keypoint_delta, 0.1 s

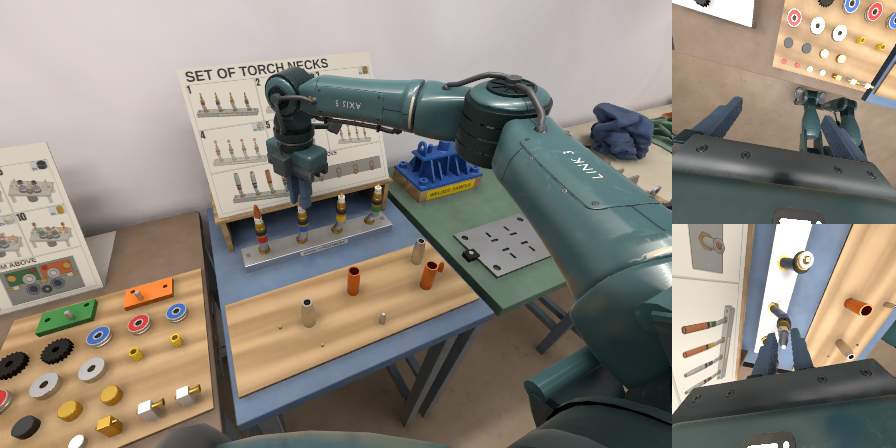R -72 356 487, 0 100 0, 78 0 -63, 20. L -448 248 28, 0 100 0, 91 0 41, 110. Base. Head -24 41. Camera 1315, 0 65 76, 100 0 0

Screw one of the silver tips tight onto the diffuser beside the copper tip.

R500500500492500482508500518 L500500500 B500500500
